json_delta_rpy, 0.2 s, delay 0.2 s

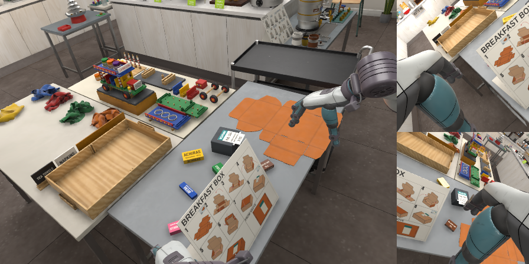R 729 -228 385, 0 0 -100, 100 0 0, 119, tips 21 -14 152, 30 130 154, 6 130 155. L 688 325 300, 0 0 -100, -100 0 0, 119, tips 22 14 152, 30 -130 154, 6 -130 154. Base. Camera 420 410 959, 63 -43 -64, -64 -76 -11

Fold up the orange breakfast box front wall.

{"base": {"forward": -0.4, "left": -5.7, "turn_left": 0.4}}
